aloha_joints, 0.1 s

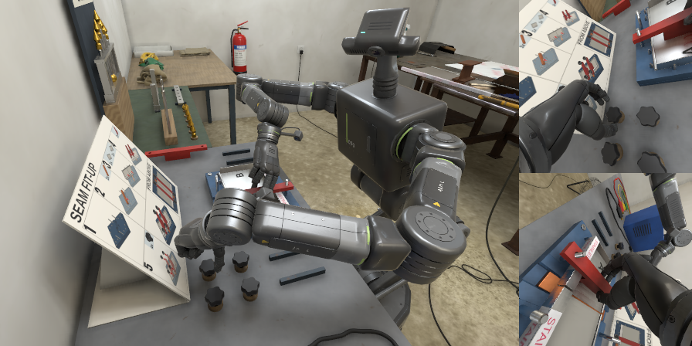R joints 106 30 -87 120 67 -55 1, 468 39 870, 46 0 -89, 3 100 1, 25, tips 14 27 124, 24 67 126, 6 67 126, -10 43 56, -22 41 51. L joints 101 44 -79 69 108 -68 -39, 644 227 859, 0 -1 -100, -49 87 -1, 50, tips 15 -14 125, 23 -79 126, 6 -79 126, -10 -40 66, -22 -39 60. Torso joints 150. Base. Camera 677 658 1353, -28 -79 -55, -95 32 2
[1.756, 0.762, -1.381, 1.204, 1.887, -1.188, -0.673, 0.52, 0.015, -0.014, 0.125, 0.023, -0.079, 0.126, 0.006, -0.079, 0.126, -0.010, -0.040, 0.066, -0.022, -0.039, 0.060, 1.845, 0.521, -1.518, 2.087, 1.163, -0.968, 0.019, 0.26, 0.014, 0.027, 0.124, 0.024, 0.067, 0.126, 0.006, 0.067, 0.126, -0.010, 0.043, 0.056, -0.022, 0.041, 0.051, 0.150, 0.000, 0.000, 0.000]

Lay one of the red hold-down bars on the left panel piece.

[1.757, 0.762, -1.381, 1.204, 1.887, -1.188, -0.672, 0.52, 0.015, -0.015, 0.125, 0.023, -0.079, 0.126, 0.006, -0.079, 0.126, -0.010, -0.040, 0.065, -0.021, -0.039, 0.060, 1.849, 0.521, -1.516, 2.083, 1.174, -0.970, 0.013, 0.31, 0.014, 0.024, 0.124, 0.024, 0.069, 0.126, 0.006, 0.069, 0.126, -0.010, 0.043, 0.056, -0.021, 0.041, 0.052, 0.150, 0.000, 0.000, 0.000]
